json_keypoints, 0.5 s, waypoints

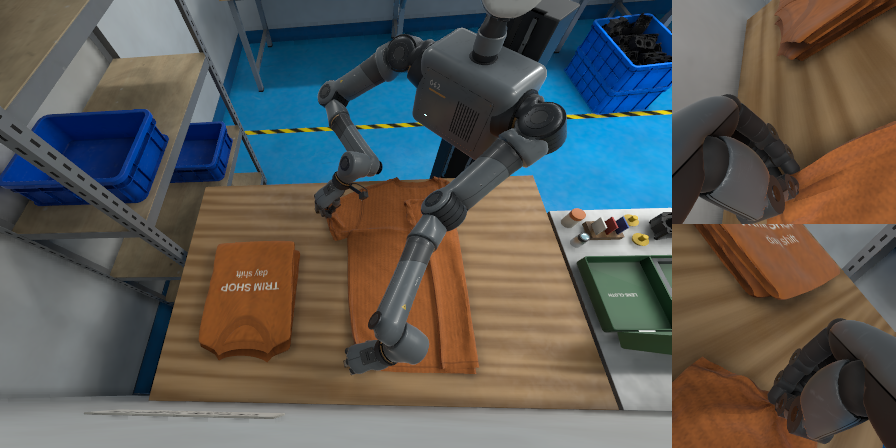R 504 -122 52, -4 1 -100, 93 -37 -4, 0, tips 16 50 119, 24 54 123, 6 58 124, -13 52 121. L 734 283 38, 1 -1 -100, -90 44 -1, 0, tips 17 -43 121, 24 -57 124, 6 -58 124, -13 -52 121. Base. Camera 784 350 957, -26 -41 -87, -76 64 -8
{"right": {"points": [508.3, -122.4, 172.3, 494.7, -118.1, 52.8, 513.3, -125.5, 52.1], "thumb": [15.7, 50.0, 118.8], "index": [24.1, 53.8, 123.1], "middle": [5.6, 58.5, 124.5], "ring": [-13.0, 51.7, 121.2]}, "left": {"points": [733.3, 284.1, 158.3, 725.5, 287.6, 38.2, 743.4, 278.7, 38.5], "thumb": [17.5, -42.8, 120.9], "index": [24.4, -57.4, 124.3], "middle": [5.6, -58.3, 124.3], "ring": [-13.0, -51.9, 121.1]}, "base": [0.0, 0.0, 0.000]}

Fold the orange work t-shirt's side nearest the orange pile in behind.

{"right": {"points": [496.9, -114.4, 204.3, 482.1, -109.6, 84.9, 500.7, -116.8, 83.9], "thumb": [21.9, 75.5, 102.9], "index": [22.3, 35.1, 113.4], "middle": [5.6, 44.3, 118.4], "ring": [-13.0, 51.4, 121.2]}, "left": {"points": [728.6, 290.7, 168.3, 719.6, 294.7, 48.3, 737.5, 285.9, 48.4], "thumb": [22.6, -74.2, 102.6], "index": [22.5, -35.0, 113.9], "middle": [5.6, -45.8, 118.2], "ring": [-13.1, -51.8, 121.2]}, "base": [0.1, 0.0, 0.000]}
